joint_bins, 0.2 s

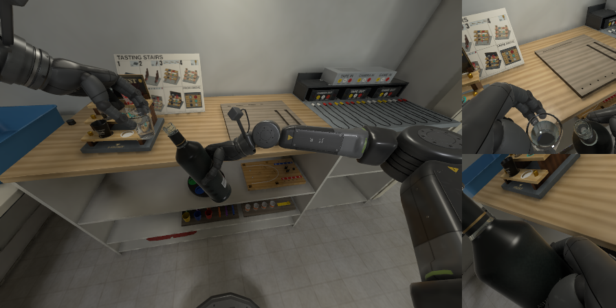R joints 102 41 -98 105 -61 35 -130, 451 28 75, -51 68 -53, 86 44 -27, 58, tips 12 12 124, 20 84 125, 4 85 126, -13 89 122, -28 99 105. L joints 104 54 -58 107 95 -78 57, 484 144 250, -8 -51 -86, -98 17 -1, 39, tips 15 -19 124, 24 -74 125, 6 -72 125, -11 -43 56, -22 -42 51. Torso joints 208. Base. Head -9 34. Camera 147 -13 420, 73 -12 -67, -15 -99 2

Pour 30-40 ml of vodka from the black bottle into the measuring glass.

128 128 128 128 128 128 128 115 128 128 128 128 128 128 128 128 128 128 128 128 128 128 128 133 124 126 129 123 122 128 65 128 128 128 128 128 128 128 128 128 128 128 128 128 128 128 128 128 128 128 128 128
